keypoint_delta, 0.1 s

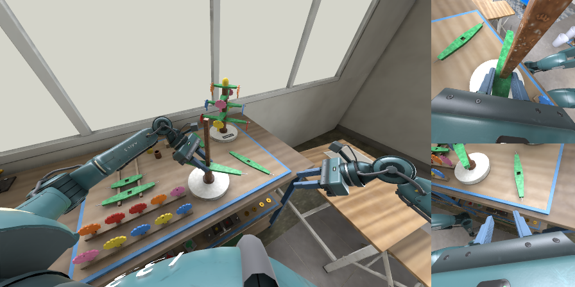R 285 406 296, -59 71 38, 54 0 84, 42. L -31 406 363, 71 67 -21, -29 0 -96, 33. Base. Camera 527, 0 64 77, 100 0 0

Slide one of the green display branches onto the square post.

R500500500 L500501500497500489503500510 B500500500
